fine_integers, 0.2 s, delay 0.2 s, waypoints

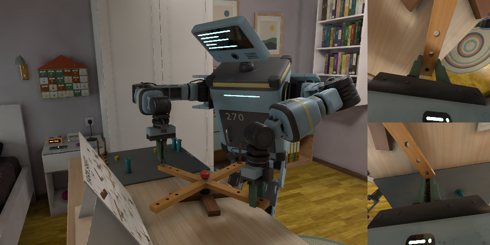R 499 -207 108, 0 -2 -100, 86 -51 1, 9. L 583 223 59, 0 0 -100, -98 19 0, 31. Base. Camera 1341 469 482, -81 -54 -22, -55 84 -3
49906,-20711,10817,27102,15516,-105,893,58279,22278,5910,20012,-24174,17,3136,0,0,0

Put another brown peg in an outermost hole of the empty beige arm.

49959,-20699,10822,27166,15552,-186,0,58268,22252,5946,20019,-24107,58,4636,15,7,0
